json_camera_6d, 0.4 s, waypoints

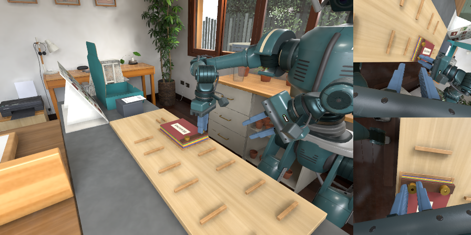R 99 43 727, 0 91 42, -59 34 -73, 18. L 206 31 520, -52 35 78, -45 -89 10, 30. Base. Camera 423, -1 -90 -43
{"right": {"position": [0.099, 0.043, 0.727], "rotation": [0.804, 0.250, -0.540, -0.595, 0.341, -0.728], "gripper": 0.018}, "left": {"position": [0.206, 0.031, 0.520], "rotation": [-0.727, 0.299, -0.618, -0.448, -0.889, 0.097], "gripper": 0.030}, "base": [0.000, 0.000, 0.000]}

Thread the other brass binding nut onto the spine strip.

{"right": {"position": [0.100, 0.049, 0.730], "rotation": [0.804, 0.249, -0.540, -0.595, 0.341, -0.728], "gripper": 0.000}, "left": {"position": [0.206, 0.031, 0.520], "rotation": [-0.727, 0.299, -0.618, -0.448, -0.889, 0.097], "gripper": 0.030}, "base": [0.000, 0.000, 0.000]}
